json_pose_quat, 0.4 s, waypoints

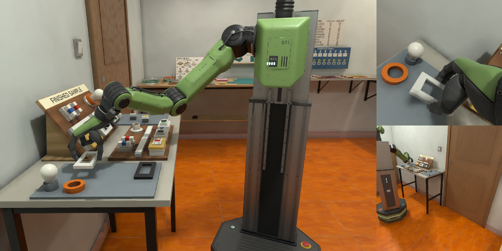R 560 -517 862, -1 -2 -100, 39 -92 1, 52, tips 14 12 124, 24 79 125, 6 80 125, -10 41 59. Base. Camera 1173 95 1200, -88 -38 -28, -39 92 -1
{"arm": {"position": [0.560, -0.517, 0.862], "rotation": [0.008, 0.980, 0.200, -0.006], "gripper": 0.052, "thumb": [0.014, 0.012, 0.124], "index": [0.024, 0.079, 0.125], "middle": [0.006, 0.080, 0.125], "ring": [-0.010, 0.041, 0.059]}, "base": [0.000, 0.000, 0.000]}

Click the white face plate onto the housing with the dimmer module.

{"arm": {"position": [0.532, -0.471, 0.914], "rotation": [0.029, 0.971, 0.236, -0.016], "gripper": 0.039, "thumb": [0.016, 0.020, 0.124], "index": [0.023, 0.074, 0.124], "middle": [0.007, 0.077, 0.124], "ring": [-0.010, 0.042, 0.057]}, "base": [0.000, 0.000, -0.001]}
